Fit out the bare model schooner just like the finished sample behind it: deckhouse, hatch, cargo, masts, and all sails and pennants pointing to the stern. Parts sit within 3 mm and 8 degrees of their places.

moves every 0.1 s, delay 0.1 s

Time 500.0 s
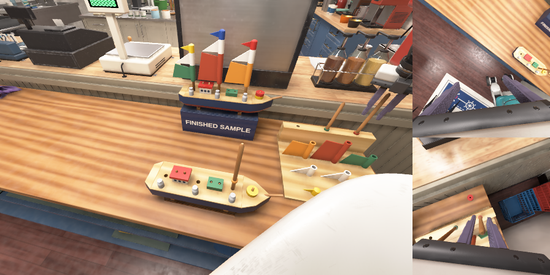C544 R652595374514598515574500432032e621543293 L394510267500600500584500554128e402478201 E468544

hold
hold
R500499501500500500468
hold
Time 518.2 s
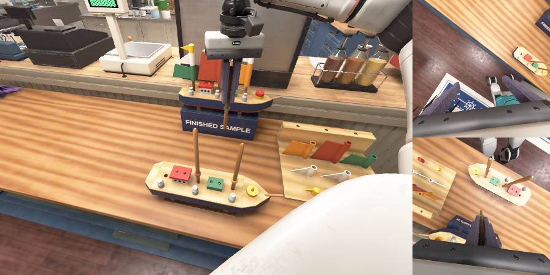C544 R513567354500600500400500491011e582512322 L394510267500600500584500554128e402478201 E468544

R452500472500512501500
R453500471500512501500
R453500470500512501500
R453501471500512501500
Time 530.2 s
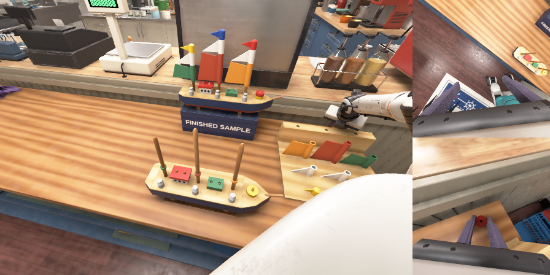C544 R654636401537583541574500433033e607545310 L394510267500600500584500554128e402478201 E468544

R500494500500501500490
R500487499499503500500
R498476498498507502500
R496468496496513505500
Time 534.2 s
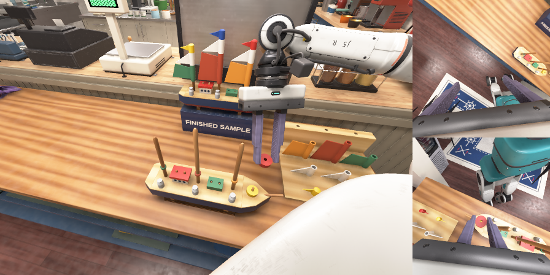C544 R535587310502588453400501498033e604529313 L394510267500600500584500554128e402478201 E468544

R497548498493516501500
R498542499495514501500
R498531500497510501500
R499519500498507501500
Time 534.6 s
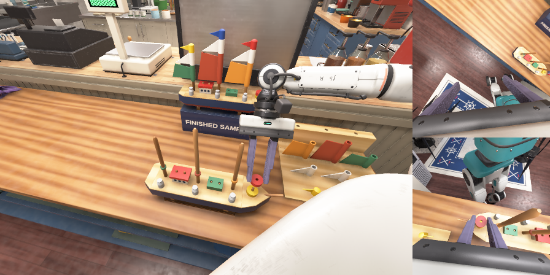C544 R534605310490583446402501519033e606535311 L394510267500600500584500554128e402478201 E468544

R500508500
R500502500
hold
hold
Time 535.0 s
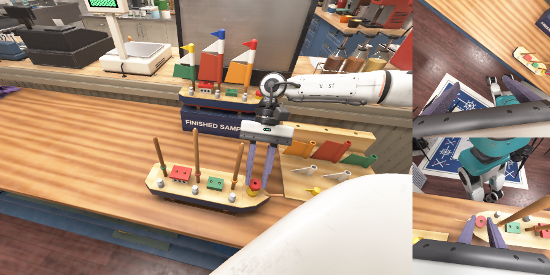C544 R534607310488583445402500522033e607535311 L394510267500600500584500554128e402478201 E468544

hold
hold
R500504500
R500508500
R500510500
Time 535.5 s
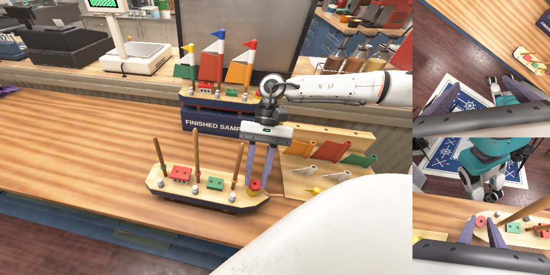C544 R534608310488583445402500521033e606535311 L394510267500600500584500554128e402478201 E468544

R500511501501500500500
R500510501
R500509500
hold
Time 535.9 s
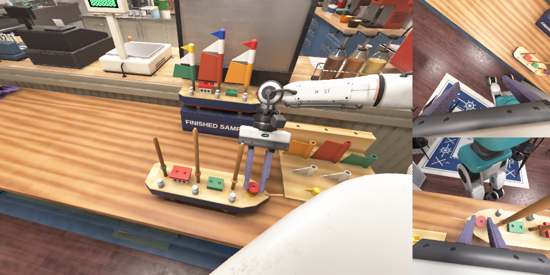C544 R534613310488583446402500521033e606536312 L394510267500600500584500554128e402478201 E468544

hold
hold
R500501500500500500513
hold
hold
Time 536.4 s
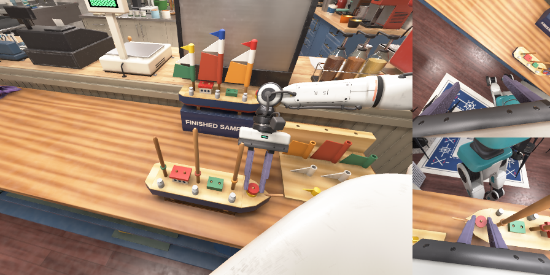C544 R534614310488583446402500521034e605536312 L394510267500600500584500554128e402478201 E468544

R500500500
R500499501
R501494504
R501489507500500500490
R502483507500499500500
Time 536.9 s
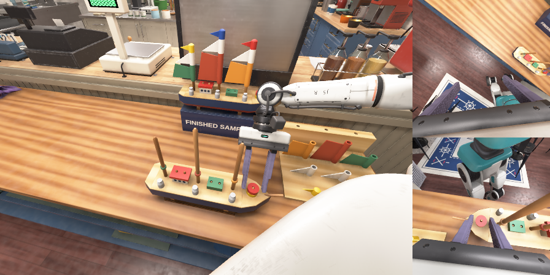C544 R535612311488583446402500521046e606536312 L394510267500600500584500554128e402478201 E468544

R504480508501497500500
R513485511502496500500
R522492513502493499500
R531497518503488499500
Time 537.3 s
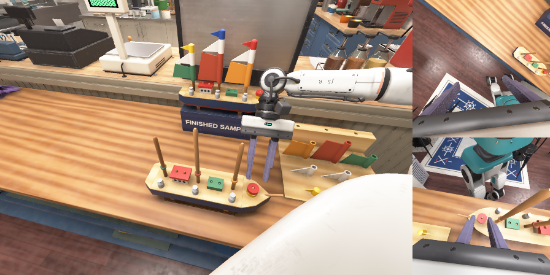C544 R537605314490584447402500518036e607535311 L394510267500600500584500554128e402478201 E468544

R538498523505484500500e505498494
R544499528506483500500e507497492
R548500530507483500500
R550500531507482500500
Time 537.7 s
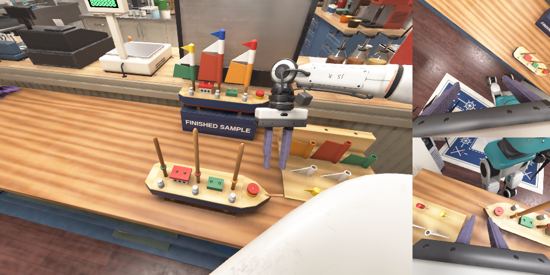C544 R553605324501588452400499497036e609535308 L394510267500600500584500554128e402478201 E468544

R551500531507482500500
R552500529506482500500
R552500525506482501500
R553499522506482502500
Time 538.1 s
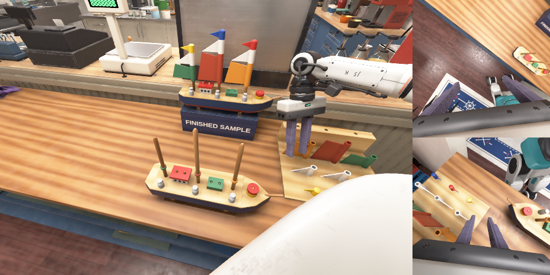C544 R578604339512592463405499468036e615536302 L394510267500600500584500554128e402478201 E468544

R554499520507482502500
R554500516507482502500
R555500512506482503500e513509476
R555499509505482503500e513512475
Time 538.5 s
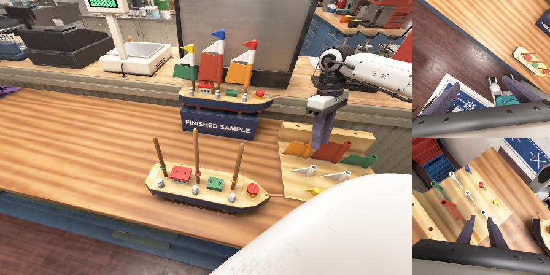C544 R601604346516596476417499444036e621539292 L394510267500600500584500554128e402478201 E468544

R555499506505481503500
R556499503505482504500
R556499500505482504500
R555499498504482504500
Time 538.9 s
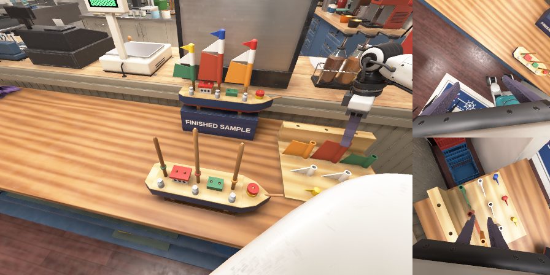C544 R623603348514598486433499426036e625542284 L394510267500600500584500554128e402478201 E468544

R553501498504482504500e505505485
R547506499504482505500e503505490
R539513499503482505500e501505496
R529522500503483504500
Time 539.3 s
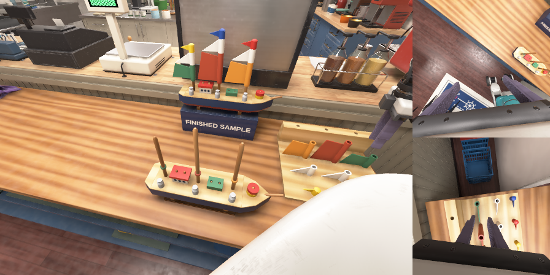C544 R648605347508600496459499409036e627545277 L394509267500600500584500554128e402478201 E468544

R520529500502485504500
R510525500501489503500
R503517501501493502500
R500508501
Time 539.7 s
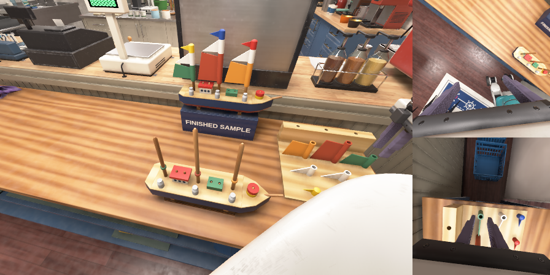C544 R655615347503600499477499403036e627546278 L394510267500600500584500554128e402478201 E468544

R500502501
hold
hold
R500504500
R500508499
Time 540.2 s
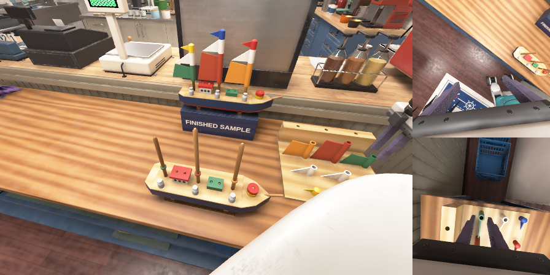C544 R655617347502600499479500402036e627546278 L394510267500600500584500554128e402478201 E468544

R500514500
R500518500e499504501
R501520500e498506500
R501520500
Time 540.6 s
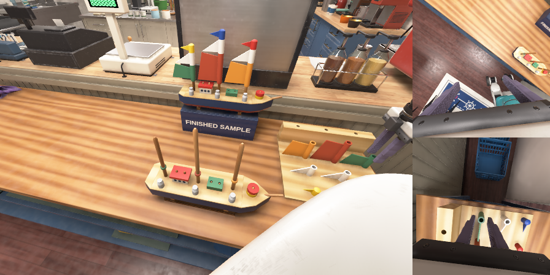C544 R655624347502600499478500402036e626547278 L394510267500600500584500554128e402478201 E468544

R500516500
R500510500
R500505500
hold
